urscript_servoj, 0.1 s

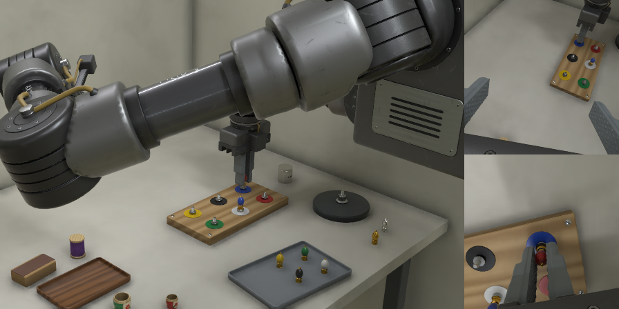R joints 37 -5 4 55 -73 -97 -105, 580 -151 47, 0 0 -100, -3 -100 0, 12. L joints 57 49 -60 94 -51 8 -133, 591 198 242, 28 -74 -61, -96 -26 -11, 110. Torso joints 845. Base. Camera -351 988 771, 59 -69 -42, -75 -66 3
servoj([0.6532, -0.0926, 0.0670, 0.9553, -1.2688, -1.6919, -1.8413]) # right
rq_move(227) # right
servoj([0.9868, 0.8475, -1.0504, 1.6393, -0.8820, 0.1388, -2.3154]) # left
rq_move(0) # left
set_torso([0.845])
set_base([0.000, 0.000, 0.0000])

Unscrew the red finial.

servoj([0.6514, -0.1025, 0.0894, 0.9639, -1.2824, -1.7146, -1.8369]) # right
rq_move(255) # right
servoj([0.9849, 0.8504, -1.0493, 1.6452, -0.8805, 0.1369, -2.3139]) # left
set_base([0.000, 0.000, -0.0002])
